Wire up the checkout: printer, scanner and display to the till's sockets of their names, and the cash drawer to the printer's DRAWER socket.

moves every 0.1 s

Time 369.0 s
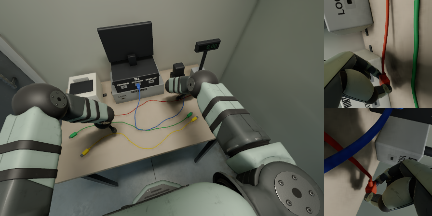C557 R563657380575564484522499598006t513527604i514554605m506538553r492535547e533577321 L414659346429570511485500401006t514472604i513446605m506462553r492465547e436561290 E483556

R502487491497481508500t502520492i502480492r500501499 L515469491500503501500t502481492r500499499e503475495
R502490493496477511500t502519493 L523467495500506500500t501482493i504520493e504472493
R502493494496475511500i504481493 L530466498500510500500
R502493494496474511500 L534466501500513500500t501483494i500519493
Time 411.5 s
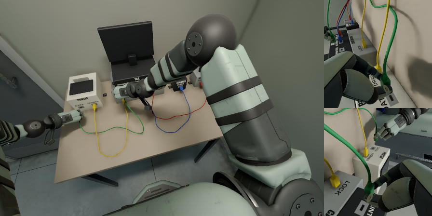C557 R455629356482570569403500474004t512527604i513550605m505538553r492537547e523538309 L396653340482570569403500474005t514474604i513450605m505462553r492464547e402565276 E483556

R502499499
hold
hold
hold
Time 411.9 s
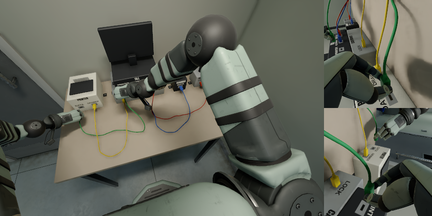C557 R455629356482570570403500474004t512527604i513550605m505538553r492537547e523538309 L395653341481570569403500474005t514474604i513450605m505462553r492464547e402565276 E483556

L502499500t500481493i503517493
R502499501 L503498500
hold
hold
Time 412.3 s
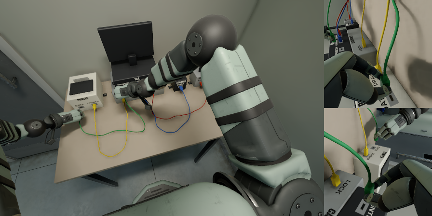C557 R455629357482570570403500474004t512527604i513550605m505538553r492537547e524538309 L396652341481570569403500474004t512473604i514450605m505462553r492464547e402565277 E483556

hold
R501501503 L500501503
R500503508 L498503507501500500500
R500506510 L497504508t504482493
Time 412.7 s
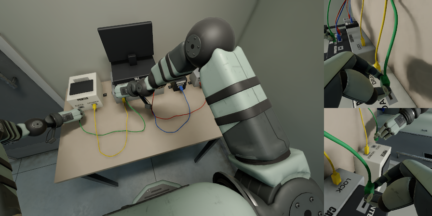C557 R455630359482569570403500474004t512527604i513550605m505538553r492537547e523539310 L395654343481569570403500474004t511473604i514450605m505462553r492464547e402566277 E483556

R501506509 L497505507
R501505508 L498504507
R501503507 L499503506501499500500
R501502505 L499500505
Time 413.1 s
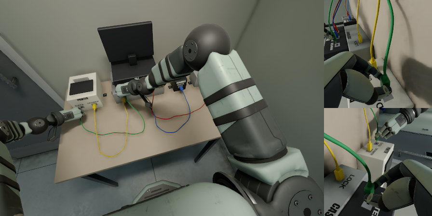C557 R455633363482569570403500474004t512527604i513550605m505538553r492537547e523543311 L394656346481569570404501473004t512473604i514450605m505462553r492464547e401571276 E483556

R500500504 L500499503
L501499502
R501499501
hold
L501498499
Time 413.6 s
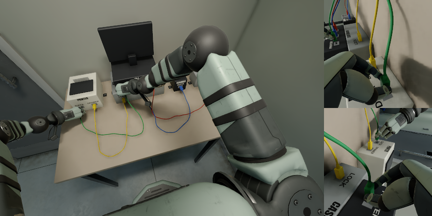C557 R454633364482570570403500474004t512527604i513550605m505538553r492537547e523544312 L393656347481569570404501473004t512473604i514450605m505462553r492464547e401572276 E483556

hold
hold
hold
L501498498
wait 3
R501499499 L501499500
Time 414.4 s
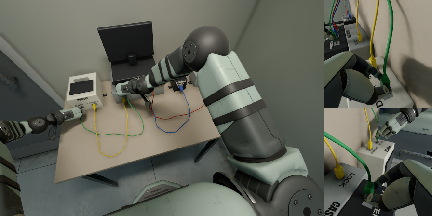C557 R454633364482570570403500474004t512527604i513550605m505538553r492537547e523544312 L393655347481569570404501473004t512473604i514450605m505462553r492464547e401571276 E483556

R500499500 L501499501
R500499501 L501499502
R500500502 L501499502
R501499503 L501499502t504482493
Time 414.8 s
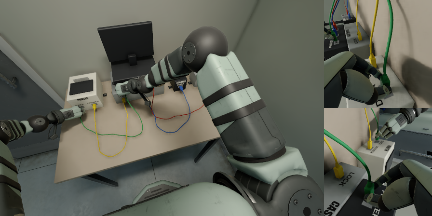C557 R454633365482570570403500474004t512527604i513550605m505538553r492537547e523544312 L393655348481569570404501473004t512473604i514450605m505462553r492464547e401572276 E483556

R501499503 L501499502
R501499503 L500499503
R501499503 L500499503
hold
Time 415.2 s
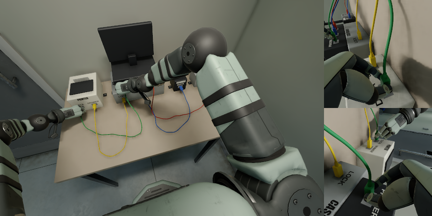C556 R453633366482570569403500474004t513527604i513550606m505538553r492537547e523545313 L393655350481569570404501473004t514473604i514450605m505462553r492464547e401573277 E483556

L500499501500500500500
hold
R502500502
hold
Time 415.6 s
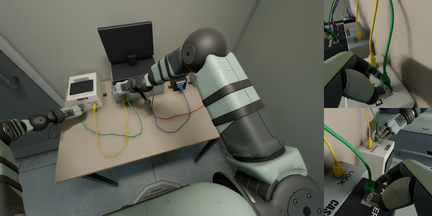C556 R453633366482570569403500474004t513527604i513550606m505538553r492537547e523545313 L393656350482569570404501474004t514473604i514450605m505462553r492464547e401574277 E483556

Rt503524490i504477489 L500499501500500501500t502478491i504522490
R501500504501499499500t505535481i507467480 L500499503500502502500t504467483i507532481m500500501
R501500506501497497500t506537480i508465478 L499498505499503503500t504466481i507534479
R501500508501496496500 L499498506499504504500t504465481i508534479
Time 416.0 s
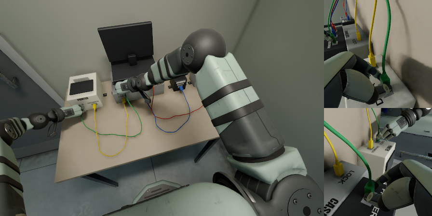C556 R453633367481570569404503471003t514528604i513550605m505538553r492537547e522545313 L392655351482569570403498477003t515472604i513450605m505463553r492464547e401575277 E483556

R501500509502496496500 L499499507499504505500
R501500509502496496500 L499500508499504505500
R501500509502497496500 L499499508499504505500
R501501510501498497500 L499499508500503504500
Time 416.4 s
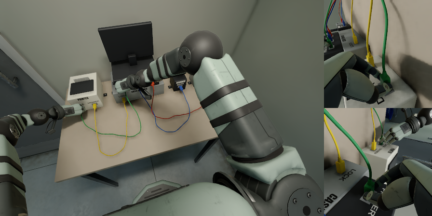C556 R453633369481570569407509466003t516528604i513550605m505538553r492537547e521546314 L392655353482569570402492483003t516472604i513450605m505463553r492464547e402576279 E483556

R501501510501498497500 L498500509500502503500
R501501510t502536479 Lt501466481i508535478m500500499
hold
L499500508501500501500
